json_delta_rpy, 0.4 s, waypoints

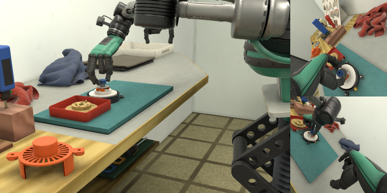R 429 -217 179, 0 1 -100, 99 16 0, 44, tips 15 6 125, 15 87 125, 7 43 74, -10 40 66, -22 39 60. L 562 21 85, -1 -1 -100, -44 -90 1, 32, tips 15 -24 124, 24 -71 125, 6 -70 125, -10 -40 66, -22 -39 60. Base. Camera 170 1009 339, 24 -93 -28, -97 -24 -2

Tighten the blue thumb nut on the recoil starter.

{"right": {"position": {"x": 0.2, "y": 0.1, "z": 0.2}, "rotation": {"roll": 0.1, "pitch": 0.0, "yaw": 0.0}, "thumb": {"thumb_x": 0.0, "thumb_y": 0.3, "thumb_z": 0.0}, "index": {"index_x": 0.1, "index_y": 0.2, "index_z": -0.1}, "middle": {"middle_x": 0.0, "middle_y": -0.1, "middle_z": -0.3}, "ring": {"ring_x": 0.0, "ring_y": -0.1, "ring_z": 0.0}, "little": {"little_x": 0.2, "little_y": 0.0, "little_z": 0.0}}, "left": {"position": {"x": -1.2, "y": -1.0, "z": -0.1}, "rotation": {"roll": 0.1, "pitch": -0.1, "yaw": 26.1}, "grip": 0.34, "thumb": {"thumb_x": 0.1, "thumb_y": 0.3, "thumb_z": 0.0}, "index": {"index_x": -0.2, "index_y": -0.2, "index_z": 0.3}, "middle": {"middle_x": 0.0, "middle_y": 0.0, "middle_z": 0.4}, "ring": {"ring_x": 0.0, "ring_y": 0.0, "ring_z": -0.1}, "little": {"little_x": 0.4, "little_y": -0.1, "little_z": -0.6}}, "base": {"forward": 0.0, "left": 0.2, "turn_left": 0.0}}
